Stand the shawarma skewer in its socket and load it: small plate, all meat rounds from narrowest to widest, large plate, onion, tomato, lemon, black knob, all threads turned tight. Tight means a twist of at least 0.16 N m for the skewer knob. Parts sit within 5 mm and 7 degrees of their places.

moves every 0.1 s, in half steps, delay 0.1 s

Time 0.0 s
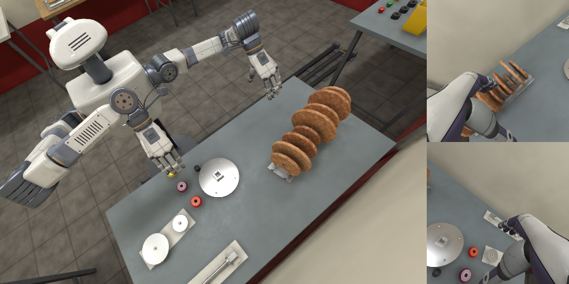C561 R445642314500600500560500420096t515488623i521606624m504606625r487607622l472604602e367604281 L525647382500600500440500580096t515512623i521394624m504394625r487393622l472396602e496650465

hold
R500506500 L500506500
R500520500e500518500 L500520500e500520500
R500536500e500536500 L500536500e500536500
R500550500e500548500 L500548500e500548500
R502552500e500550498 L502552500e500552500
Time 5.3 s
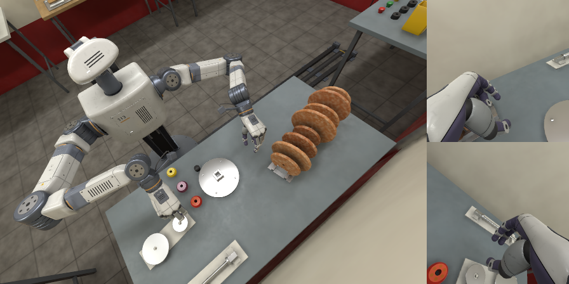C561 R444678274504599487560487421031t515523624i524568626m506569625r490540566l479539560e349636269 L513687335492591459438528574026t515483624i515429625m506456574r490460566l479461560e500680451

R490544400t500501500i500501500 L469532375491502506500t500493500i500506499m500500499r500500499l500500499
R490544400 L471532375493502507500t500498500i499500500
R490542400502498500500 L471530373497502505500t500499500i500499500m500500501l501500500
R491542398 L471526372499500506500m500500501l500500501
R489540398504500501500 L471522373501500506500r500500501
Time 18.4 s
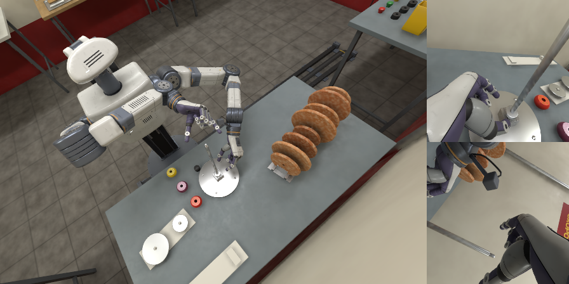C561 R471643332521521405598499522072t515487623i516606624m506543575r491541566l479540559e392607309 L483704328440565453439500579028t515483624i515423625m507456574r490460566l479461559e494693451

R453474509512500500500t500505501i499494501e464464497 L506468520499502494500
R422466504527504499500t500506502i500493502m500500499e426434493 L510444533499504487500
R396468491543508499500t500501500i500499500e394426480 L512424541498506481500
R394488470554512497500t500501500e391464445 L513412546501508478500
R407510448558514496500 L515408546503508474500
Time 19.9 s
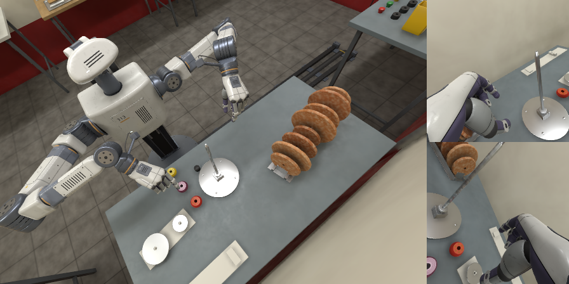C561 R431671294512598482595484474060t515495625i515598625m506543575r491541566l479540559e330638267 L495645355484595472455518587028t515483625i515423625m507456574r490460566l479461559e493637467

R496604411553518491500 L512428521520500472500
R497610414551518488500 L509448514517500479500
R501610425550518488500 L507470507511500488500
R503610435547518489500e478558508
R501596453538516492500e491544506
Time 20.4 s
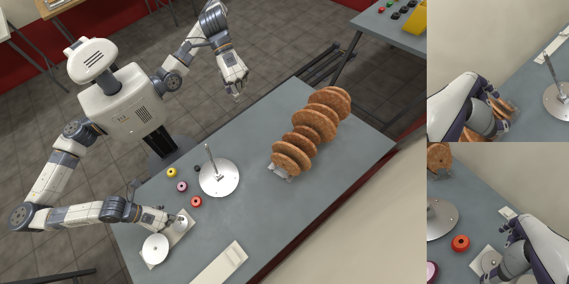C561 R430699273522594526588493453060t515495625i515598625m506543575r491541566l479540559e315660268 L499628361506599487458514590028t515483625i515423625m507456574r490460566l479461559e484616465

R501572474528510494500
R500542490515506497500
hold
hold
hold
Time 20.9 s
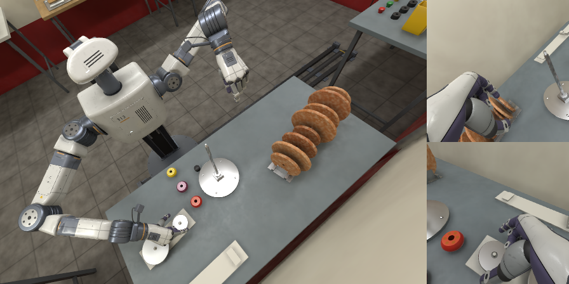C561 R431714267529585544583500445060t515495625i515598625m506543575r491541566l479540559e314667269 L499628361506599488458514590028t515483625i515423625m507456574r490460566l479461559e484616465

R500500500500500500500
hold
hold
R500518500
R500536500
R500544502
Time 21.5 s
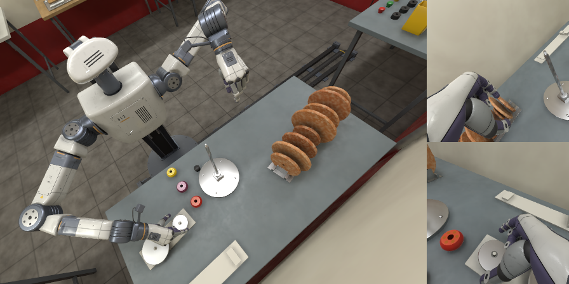C561 R431716267529585544583500445060t515495625i515598625m506543575r491541566l479540559e314668269 L499628361506599487458514590028t515483625i515423625m507456574r490460566l479461559e484616465

R500536500
R500522500
hold
hold
hold
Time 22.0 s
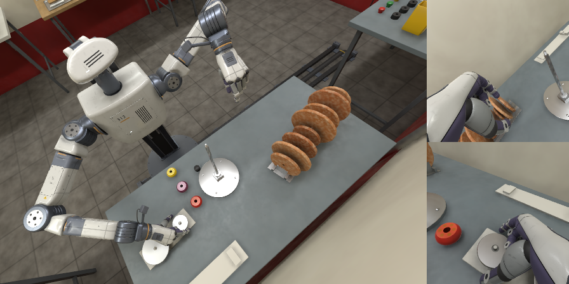C561 R431723267529585544583500445060t515495625i515598625m506543575r491541566l479540559e315671269 L499628361506599487458514590028t515483625i515423625m507456574r490460566l479461559e484616465

Rt500504500i500495500
hold
Ri500495500
Rt500503500i500495500
Rt500503500i500495500
Rt500503500i500495500
Rt500503500i501500500
Rt500503500i500501500
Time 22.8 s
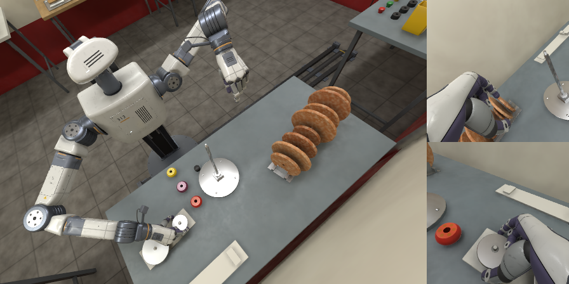C561 R431723267529585544583500445049t515502625i515588625m506543575r491541566l479540559e315671269 L499628361506599487458514590028t515483625i515423625m507456574r490460566l479461559e484616465

Rt500503500
Rt500503500
Rt500503500
Ri500495500m500500499
Rt501509500i501488500m500500497r499500498l500500498
Rt501516500i501482500r500500497
Rt501517499m500500497l500500497
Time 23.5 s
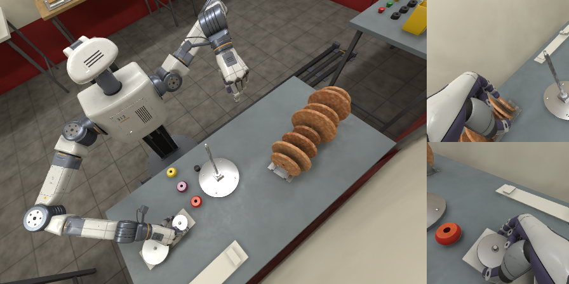C561 R431723267529585544583500445045t515505625i515587625m506543574r490541565l479540559e315671269 L499628361506599487458514590028t515483625i515423625m507456574r490460566l479461559e484616465

Rt501519499i501483499m500500497r500500497
Rm500500497r500500497l501501498
Rm500500497l501501498
Rt501518498i501485498m500500497r500500497l500501498
R500496500
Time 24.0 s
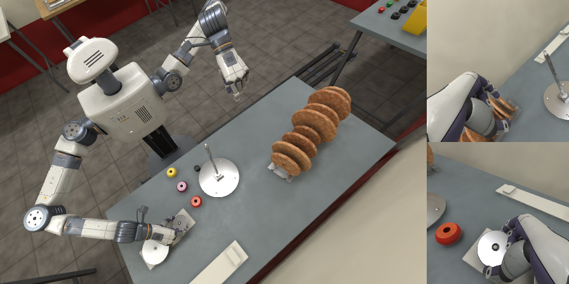C561 R431723267529585544583500445039t515509625i515582625m506543569r490540561l479540555e315671269 L499628361506599487458514590028t515483625i515423625m507456574r490460566l479461559e484616465

R500486500t501517498i501487499m500500497r500501497l500500498
R500472500
R502454502m500500497l500501498
R505438505m500501498r499501498
R516414513498500498500
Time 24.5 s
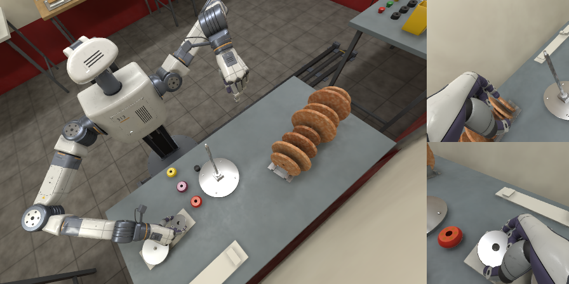C561 R431718267529585544583500445039t514509624i515581625m506544565r491541557l479541552e314669269 L499628361506599487458514590028t515483625i515423625m507456574r490460566l479461559e484616465

R526396524496500497500
R534386534496500497500e527452489
R539382539e535446489
R544384544498500498500
R546384546
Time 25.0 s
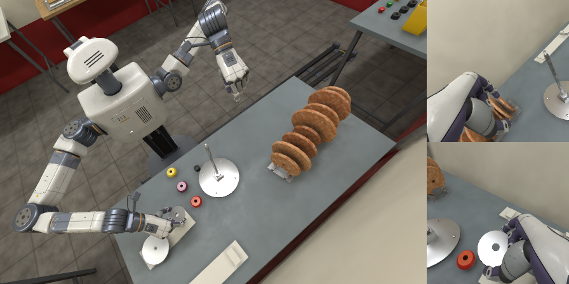C561 R438692273531585542583498445039t514509624i515581625m506544563r490542556l478542551e319659267 L499628361506599488458514590028t515483625i515423625m507456574r490460566l479461559e484616465

R547390551
R548392553498500498500
R552392556498498498500
R551396558e567432510
R554398564500498500500e574432515
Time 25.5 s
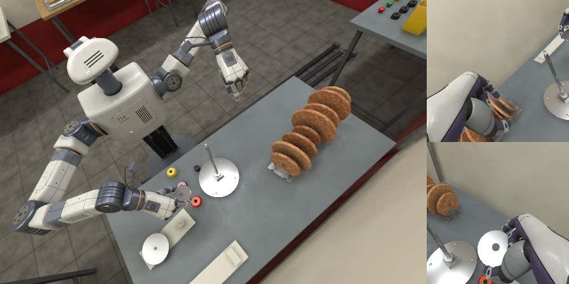C561 R450663286532585541583495445039t514509624i515581625m506544563r490542556l478542551e335646266 L499628361506599488458514590028t515483625i515423625m507456574r490460566l479461559e484616465

R555402569500498500500e577434522
R556410573500496500500t502518499m500501499r500501500l500500499
R558414577500496500500
R558430586502494502500
R555450589504492503500
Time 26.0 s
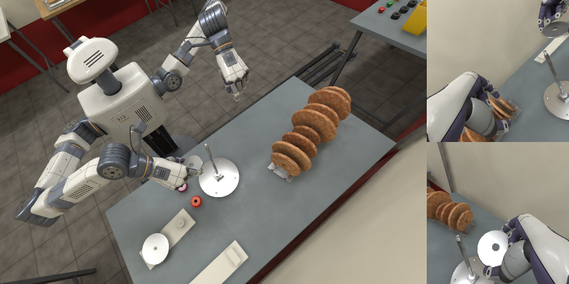C561 R465639304530586542585496447040t515509624i515581625m506545563r490543556l478542551e355629272 L499628361506599488458514590028t515483625i515423625m507456574r490460566l479461559e484616465

R543488570505492503500
R526516544505494503500
R510522519
hold
hold
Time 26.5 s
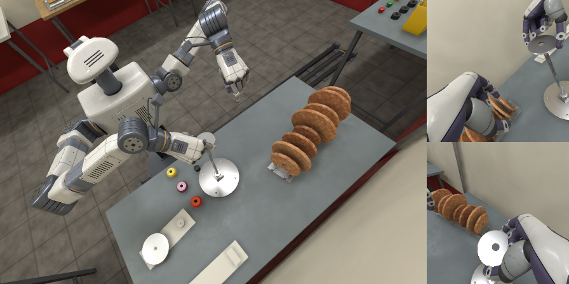C561 R474635320525585546588500452040t515509625i515581625m506545562r490543556l478542551e368625278 L499628361506599488458514590028t515483625i515423625m507456574r490460566l479461559e484616465

hold
R500498500500498500500
hold
hold
R500500500
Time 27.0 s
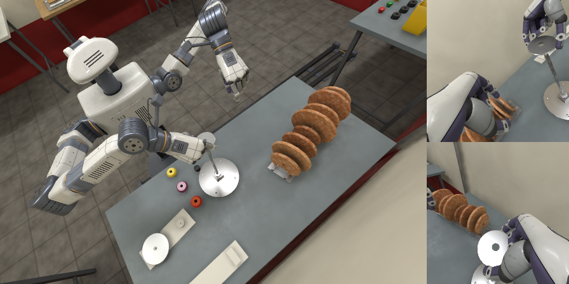C561 R474635320525585547588500453040t515509625i515581625m506545562r490543556l478542551e368625278 L499628361506599487458514590028t515483625i515423625m507456574r490460566l479461559e484616465

R500502500500500502500
R500506500501500506500
R500508502502500509500
R500508502502500509500
R500508502502500511500
R500508500502500511500
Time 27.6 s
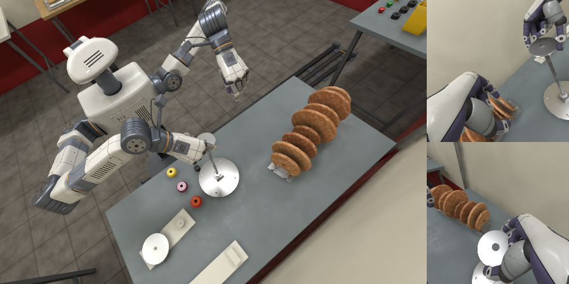C561 R474637320521585548588505453040t515509625i515581625m506545562r490543556l478542551e370625279 L499628361506599487458514590028t515483625i515423625m507456574r490460566l479461559e484616465

R500510500
R500510500501500504500
R500510500
R500512500
R500512500
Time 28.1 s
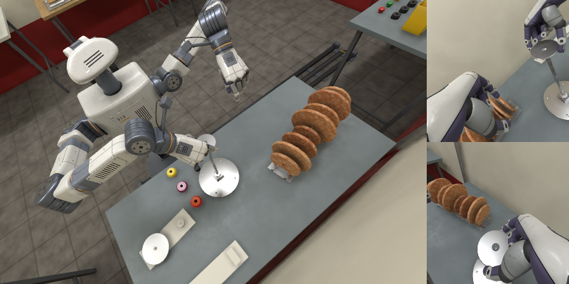C561 R474639320516586549588511453040t515509625i515581625m506545562r490543556l478542551e371625280 L499628361506599487458514590028t515483625i515423625m507456574r490460566l479461559e484616465

R500512500
R500512500
R500512500
R500510500
R500510500
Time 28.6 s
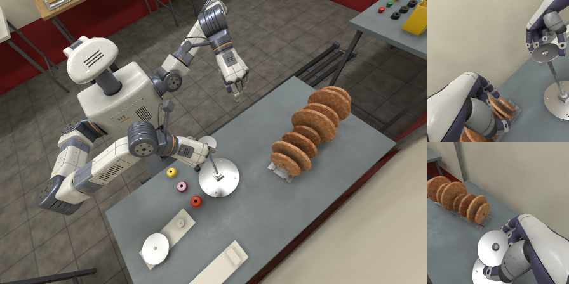C561 R474643320516586549587511453040t515509625i515581625m506545562r490543556l478542551e371627279 L499628361506599487458514590028t515483625i515423625m507456574r490460566l479461559e484616465

R500510500
R500508500
hold
hold
R498504500
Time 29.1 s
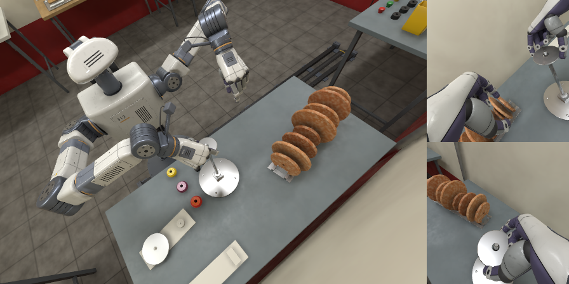C561 R474645320516586549587511453040t515509625i515581625m506545562r490543556l478542551e371628278 L499628361506599487458514590028t515483625i515423625m507456574r490460566l479461559e484616465

R498526500
R500554500
R500582500
R500600500e491542484
R500612500e491546484
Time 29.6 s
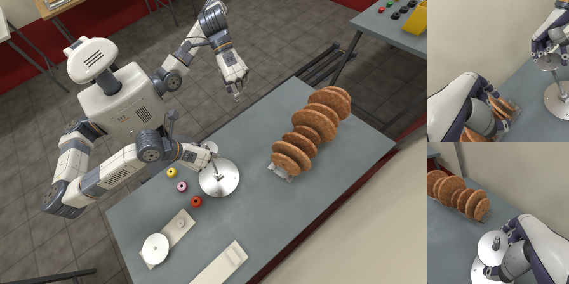C561 R474655320516586549587511453040t515509625i515581625m506545562r490543556l478542551e370633276 L499628361506599487458514590028t515483625i515423625m507456574r490460566l479461559e484616465

R500612500
R498614500
R500614500
R500612500
R500612500
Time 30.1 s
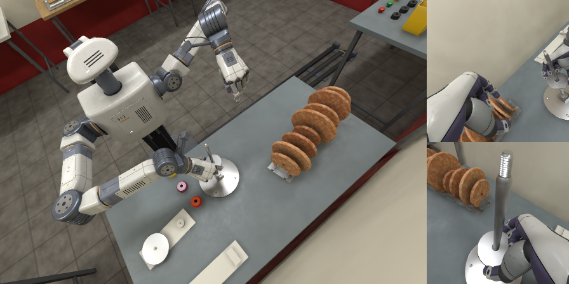C561 R474684320515586549587511453040t515509625i515581625m506545562r490543556l478542551e369646273 L499628361506599487458514590028t515483625i515423625m507456574r490460566l479461559e484616465

R500606500
R500596500
R500574500
R500550500
R500524500
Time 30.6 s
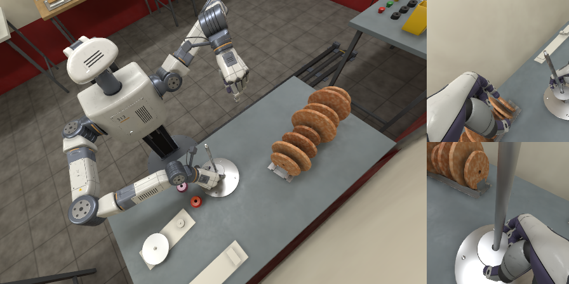C561 R474710320515586549588511453040t515509625i515581625m506545562r490543556l478542551e369661273 L499628361506599487458514590028t515483625i515423625m507456574r490460566l479461559e484616465

hold
R500498500
hold
hold
Rt501509500i500494500
Rt500499500i500499500
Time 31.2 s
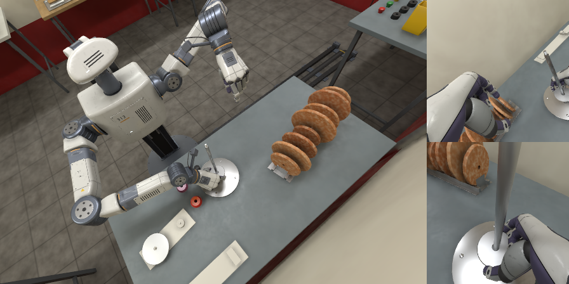C561 R474714320516586549587511453040t515509625i515581625m506545562r490543556l478542551e369662273 L499628361506599487458514590028t515483625i515423625m507456574r490460566l479461559e484616465

Rt500498500i500502500
Rt500497500i500504500
Rt500491500i500512500m500499503r500499502l500499501
Rt500485499i500518500m500498507r500499504l501497503
Rt501491499i501516499m500498507l500499504
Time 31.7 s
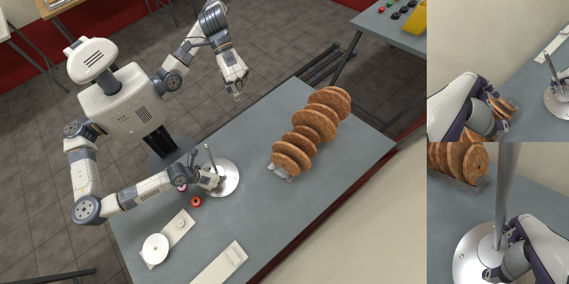C561 R474713320516586549588511453052t515501625i515591625m506545564r490542557l478541551e369662273 L499628361506599487458514590028t515483625i515423625m507456574r490460566l479461559e484616465

Rt500497500i500505500m500499507r500499506l501499503
Rt500502500i500498500m500500505l501500506
Ri500496501r500499505
R497496495t500501500m500500502r500500502
R495488485m500500501r500500502l500500501
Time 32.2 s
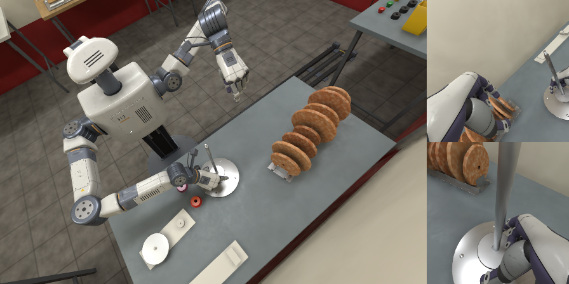C561 R474713320516586549588511453060t515496624i515599625m506543573r490541565l479539559e369662273 L499628361506599487458514590028t515483625i515423625m507456574r490460566l479461559e484616465

R492478472
R489470465
R489470465
R488472467
R493478474
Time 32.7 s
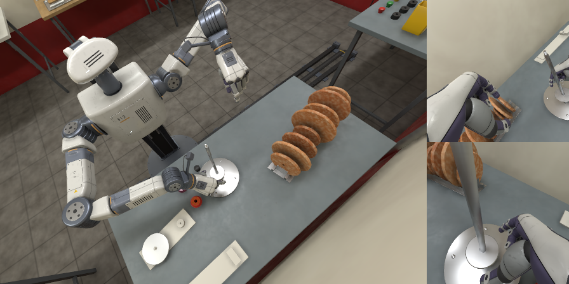C561 R471707313516586549587511453060t515495624i515598625m506543574r490541566l479539559e365659271 L499628361506599487458514590028t515483625i515423625m507456574r490460566l479461559e484616465

R497488487
hold
R500500500
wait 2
R500496500e502488500 L500496500
R500490500e500482500 L500488500e504492499
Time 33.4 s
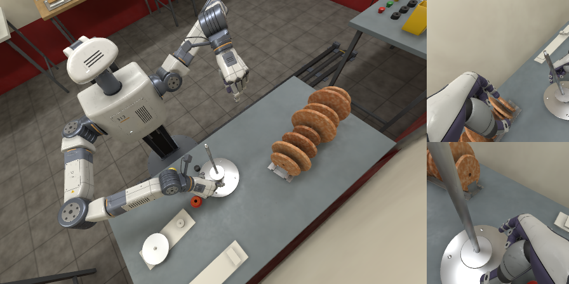C561 R470705310516586549588511453060t515495624i515598625m506543574r490541566l479539559e363658270 L499628361506599487458514590028t515483625i515423625m507456574r490460566l479461559e484616465

R500480500e500478500 L500480500e504484499
R500472500e500472500 L500474500e502474500
R500464500e500464500 L500464500e500466502
R500458500e500458500 L500456500e498458500
R500452500e500456500 L500450500e498454500
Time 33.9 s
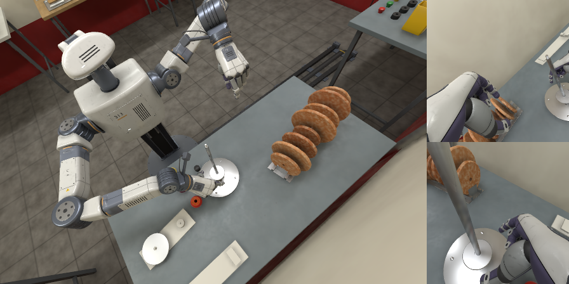C561 R471699310516586549587511453060t515495624i515598625m506543574r490541566l479539559e363651270 L499622361506599487458514590028t515483625i515423625m507456574r490460566l479461559e484610465

R500446500e500450500 L500446500e496450499
R500450500e500454500 L500452500e498454500
R500458500e500460500 L498460500e500460500
R500460500e500460500 L500460500e500460500
R500462500e500460500 L500462500e500460502
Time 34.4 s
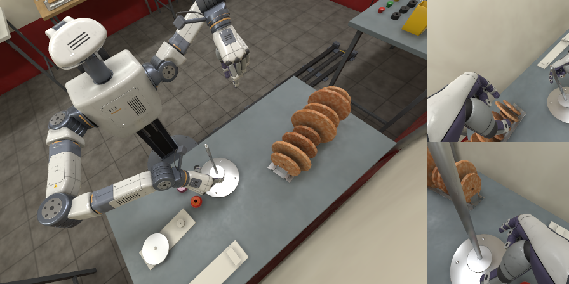C561 R470686310516586549587511453060t515495624i515598625m506543574r490541566l479539559e363639270 L499610361506599487458514590028t515483625i515423625m507456574r490460566l479461559e484598465

R500460500e500458500 L500458500e500460500
R500460500e500462500 L500460500e500462500
R500462500e500464500 L500464500e502464500
R500462500e500462500 L500462500e500460502
R500460500e500458500 L500458500e500458500
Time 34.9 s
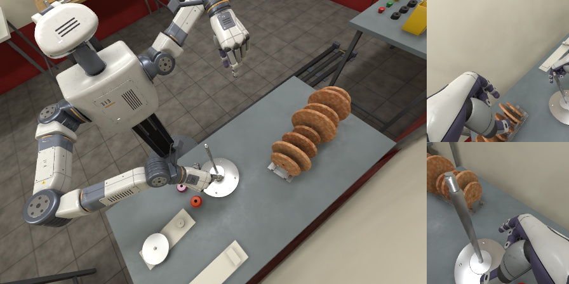C561 R470676310516586549587511453060t515495624i515598625m506543574r490541566l479539559e363629270 L499600361506599487458514590028t515483625i515423625m507456574r490460566l479461559e484588465

R500458500e500458500 L500458500e500458500
R500460500e500458500 L500460500e502460500
R500456500e500456500 L500458500e500458500
R500460500e500460500 L500460500e500460502
R500458500e500458500 L500458500e500458500
